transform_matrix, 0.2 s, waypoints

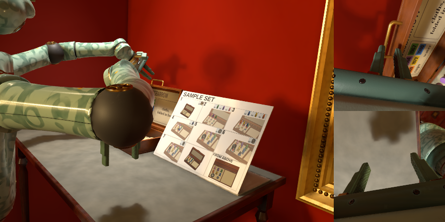R 384 -254 938, 0 0 -100, -100 -9 0, 79. L 801 292 1112, 82 7 -57, -57 -6 -82, 18. Base. Camera 86 -869 1200, 57 80 -19, 82 -57 5
right matrix: 0.091 -0.996 -0.002 0.384 -0.996 -0.091 -0.003 -0.254 0.003 0.002 -1.000 0.938; gripper: 0.079
left matrix: 0.091 -0.570 0.817 0.801 -0.996 -0.058 0.071 0.292 0.007 -0.820 -0.573 1.112; gripper: 0.018
base: 0.000 0.000 0.000

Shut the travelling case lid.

right matrix: 0.091 -0.996 -0.002 0.383 -0.996 -0.091 -0.003 -0.254 0.003 0.003 -1.000 0.938
left matrix: 0.091 -0.556 0.826 0.817 -0.996 -0.057 0.072 0.295 0.007 -0.829 -0.559 1.107
